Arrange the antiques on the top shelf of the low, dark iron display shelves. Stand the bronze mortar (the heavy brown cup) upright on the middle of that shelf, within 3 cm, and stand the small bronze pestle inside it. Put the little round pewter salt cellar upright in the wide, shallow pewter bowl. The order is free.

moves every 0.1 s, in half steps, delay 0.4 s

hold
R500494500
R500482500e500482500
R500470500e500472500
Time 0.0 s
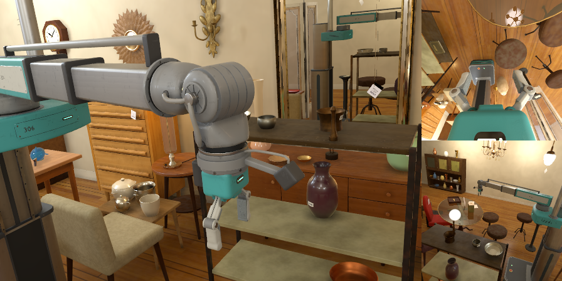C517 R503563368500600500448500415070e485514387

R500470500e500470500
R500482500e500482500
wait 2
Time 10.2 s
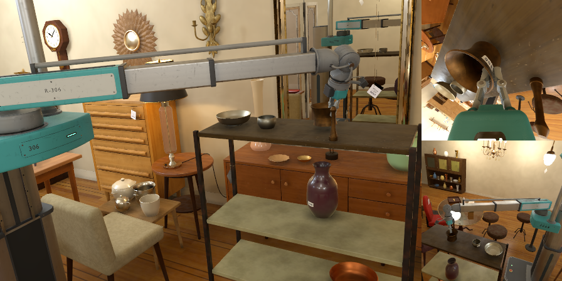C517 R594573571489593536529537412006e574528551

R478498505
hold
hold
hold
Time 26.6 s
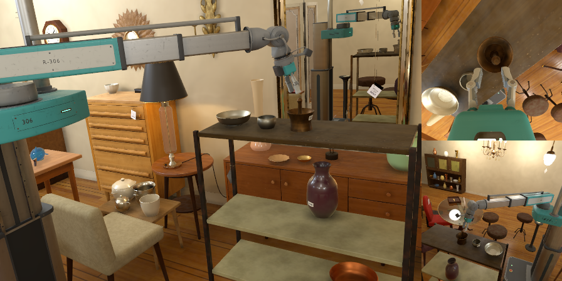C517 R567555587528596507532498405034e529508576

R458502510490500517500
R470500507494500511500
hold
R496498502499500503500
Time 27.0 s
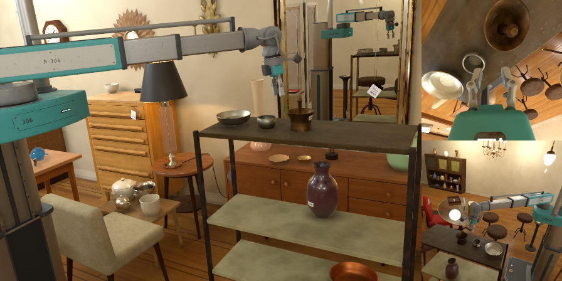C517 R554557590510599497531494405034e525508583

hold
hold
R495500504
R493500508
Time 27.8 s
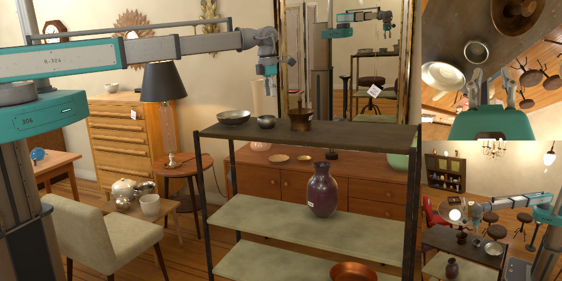C517 R548557593502600493532493405034e522508587

R500508500e502508499
R500522500e502522499
R500536500e502536499
R500550500501502502500e502542499
R500558500e504544498
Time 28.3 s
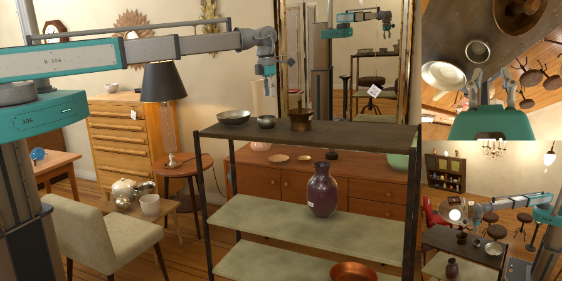C517 R547557593502600493532493405034e522509588

R500556500500500500500e502544499
R500556500e500544500
R500556500e500544500
R500556500e500544500
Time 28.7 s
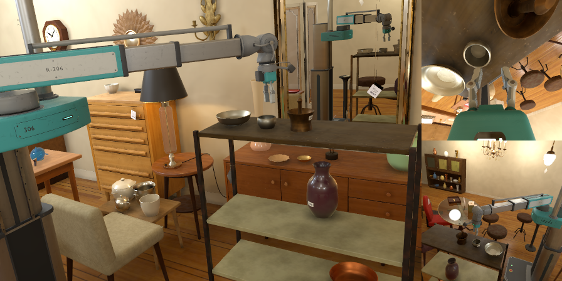C517 R547564593502600493531493405034e522515587

R500554500e500544500
R500548500e500544500
R500534500e498536501
R500516500e498516501
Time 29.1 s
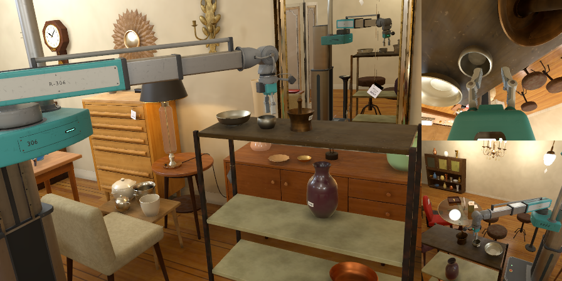C517 R547574593502600494531494405034e522525587

hold
hold
hold
R500500500500500500466
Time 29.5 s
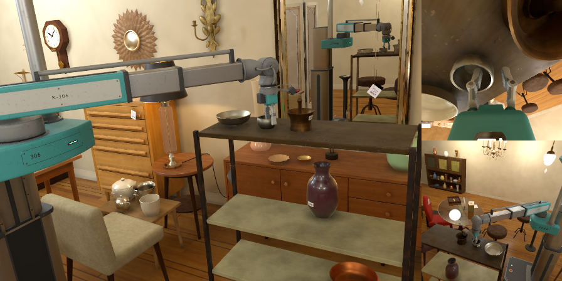C517 R547583593502600494531493405034e522535587

hold
hold
hold
hold
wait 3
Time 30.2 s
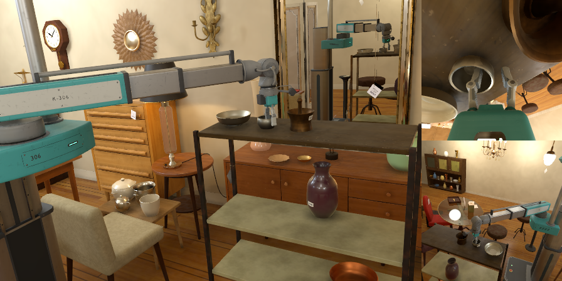C517 R547584593502600493531493405034e522535587

hold
hold
hold
hold
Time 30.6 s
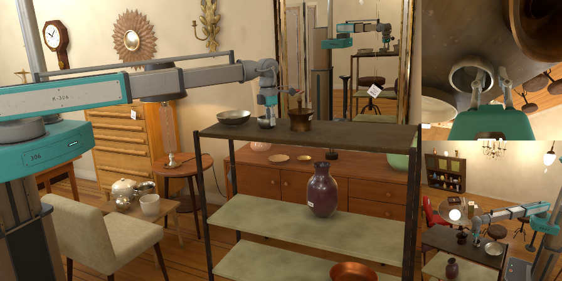C517 R547584593502600493531493405017e522535587

hold
hold
R500498500
R500488500e498488501
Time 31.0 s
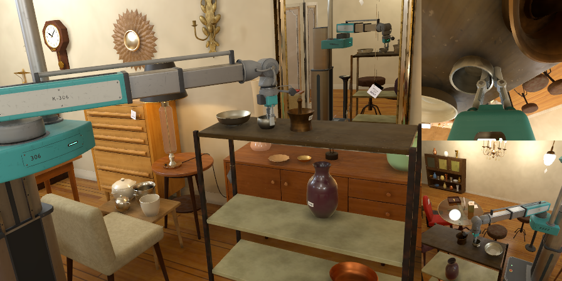C517 R547584593502600494531493405006e522535587

R500472500e498472501
R500456500e498460501
R498448501e498456501
R498446501e498456501
R500452500e499456498
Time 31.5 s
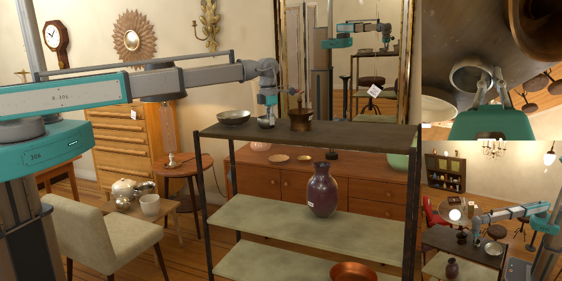C517 R548582593502600494531493405005e523532587

R500464500e499466498
hold
hold
hold
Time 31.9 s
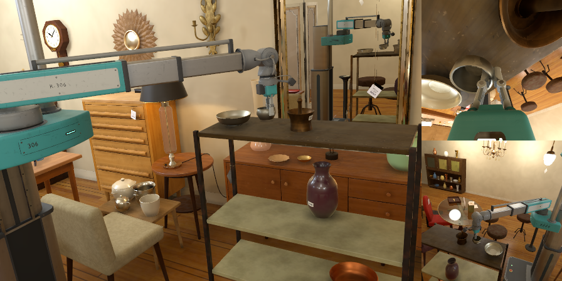C517 R547573593502600493531493405005e522525588

hold
hold
R487500510
R470500522
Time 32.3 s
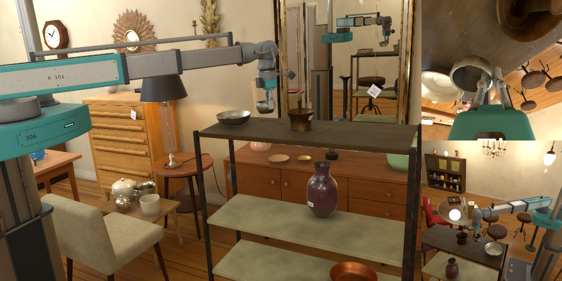C517 R547569593502600493531493405005e522520588

R453500536
R442500546
R432500554
R425498558
R428498554502500499500
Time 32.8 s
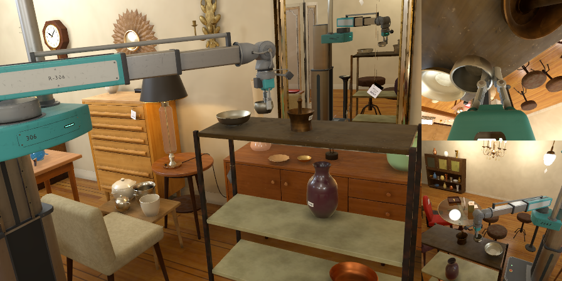C517 R544569595502600493531493405005e519520590

R436500548
R452500539
R465500529
R482500514
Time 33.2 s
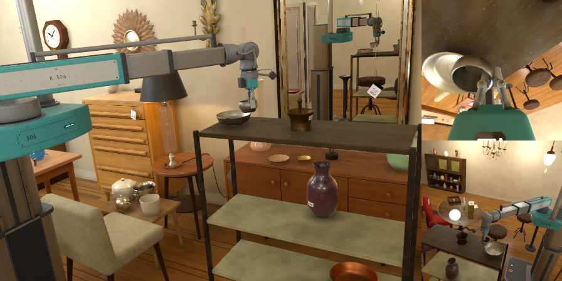C517 R530569607502600493531493405005e506520599

R495500502
hold
hold
R500500500
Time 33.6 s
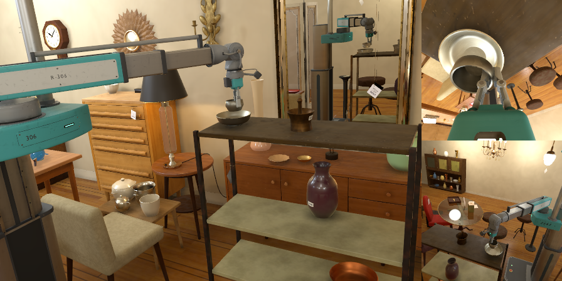C517 R518569616503600494531493405005e494520607

R500510500e501512502
R500526500e501526502
R500536500e501536502
R500532500e501534502
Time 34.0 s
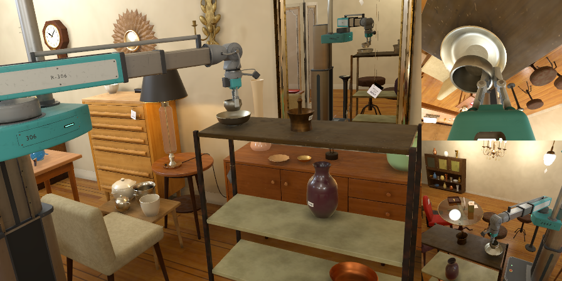C517 R518569616502600494531493405005e494520607

R500518500e500520500
hold
hold
hold
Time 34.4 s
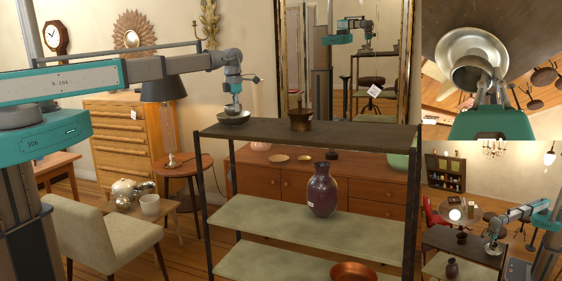C517 R518575616502600494531493405005e494525607

hold
R500500500
R500502500
R500504500
R500506500
R500506500
R499506498
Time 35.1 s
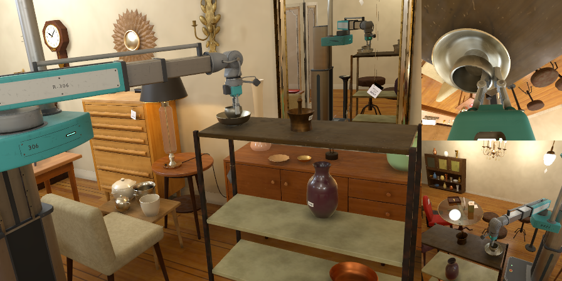C517 R518576616502600494531493405005e495527607

R499506498
R500508500
R500510500
R500510500
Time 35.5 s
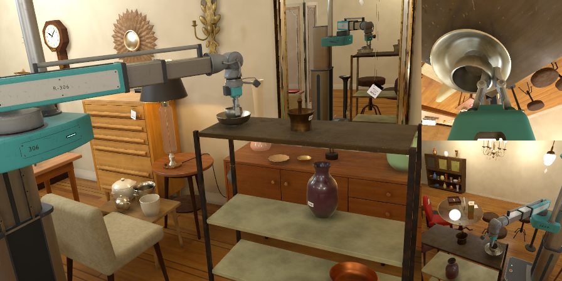C517 R518577616502600494531493405005e495528607

R500508500
R500508500
R498510501
R498510501
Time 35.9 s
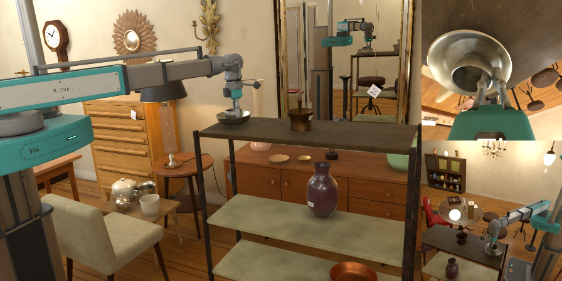C517 R518579616502600494531493405005e495530607

R500498500
hold
hold
hold
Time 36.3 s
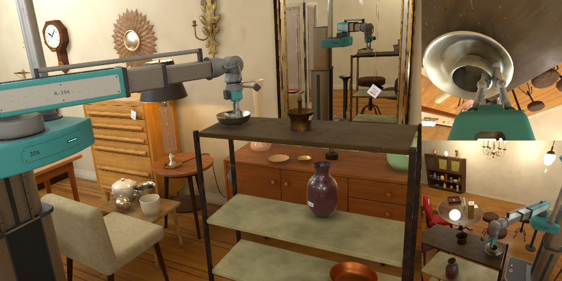C517 R518581616502600494531493405005e494532607

hold
R500500500500500500515
hold
hold
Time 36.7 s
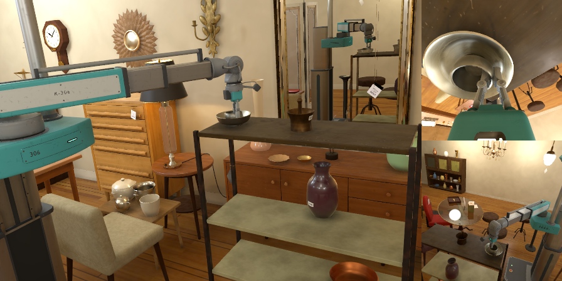C517 R518581616502600494531493405005e495532607

hold
hold
hold
R500498500
R500488500e500488500
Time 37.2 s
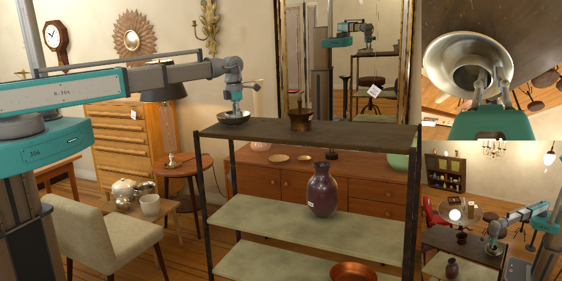C517 R518581616502600494531493405018e495532607

R500472500e500472500
R499456498e500462500
R499446498e498456501
R500442500e498456501
R500444500e499456503
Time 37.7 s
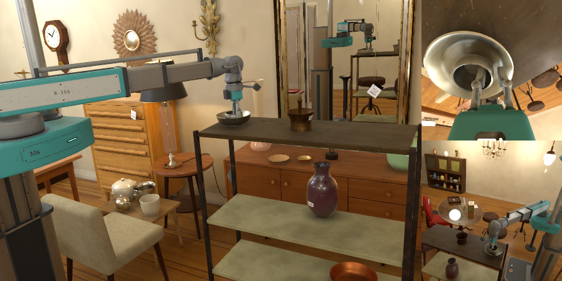C517 R518580616502600494531493405021e495531607

R500448500e500456500
R500458500e500460500
hold
hold
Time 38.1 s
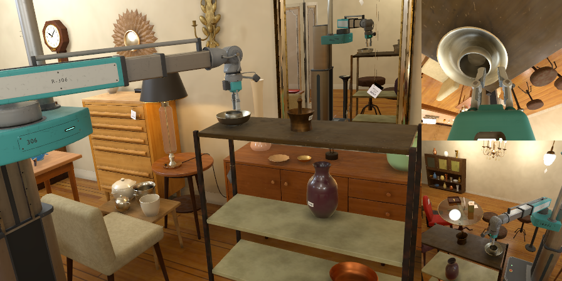C517 R518571616503600494531493405021e494522607

hold
R486500493500500500540
R471500484503500501540
R454498477503500501540
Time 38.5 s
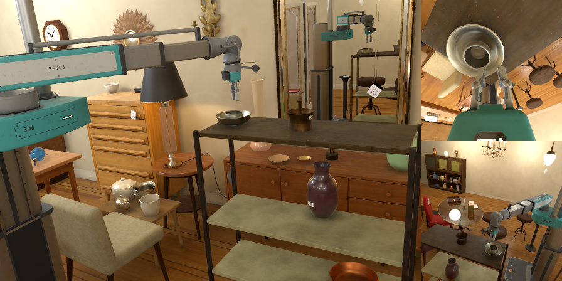C517 R518562616502600494531493405021e495514607

R443500471503500501540
R432500467505500502535
R426500463505500502500
R429498464503500503500
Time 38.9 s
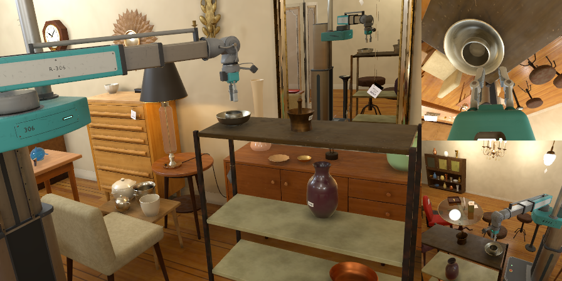C517 R515563615502600495531494405028e492514605

R436498470503500503500
R452500476503500501500
R466500482
R483500492
